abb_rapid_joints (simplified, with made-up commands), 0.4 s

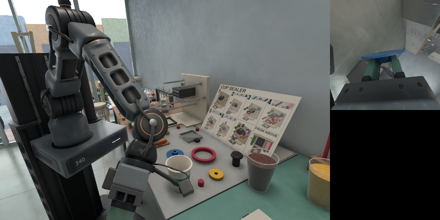R joints 5 38 101 -67 51 10, 550 -176 181, 12 -73 -68, 52 -53 66, 30. Torso joints 510. Base. Camera 731 -274 452, -53 78 -32, 84 54 -7
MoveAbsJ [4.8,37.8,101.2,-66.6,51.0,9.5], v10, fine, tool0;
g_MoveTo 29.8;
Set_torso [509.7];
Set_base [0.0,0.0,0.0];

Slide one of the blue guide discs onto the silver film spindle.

MoveAbsJ [4.7,37.7,101.4,-66.9,50.8,9.5], v400, fine, tool0;
g_MoveTo 21.3;
Set_base [0.0,0.0,11.9];
